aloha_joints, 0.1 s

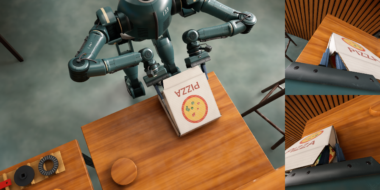R joints 114 39 -108 136 -138 79 112, 465 -99 116, 84 9 -53, 1 -99 -16, 20. L joints 86 39 -81 136 -147 98 97, 465 108 121, 86 -2 -51, 7 -99 16, 20. Torso joints 247. Base. Camera 841 -332 1189, -36 12 -92, 39 92 -3
[1.508, 0.685, -1.406, 2.380, -2.558, 1.718, 1.700, 0.19, 1.994, 0.682, -1.893, 2.376, -2.412, 1.380, 1.953, 0.19, 0.247, 0.000, 0.000, 0.000]

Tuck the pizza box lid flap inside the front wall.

[1.466, 0.905, -1.322, 2.420, -2.437, 1.357, 1.506, 0.23, 1.993, 0.890, -1.882, 2.402, -2.382, 1.070, 1.736, 0.23, 0.247, 0.000, 0.000, 0.000]
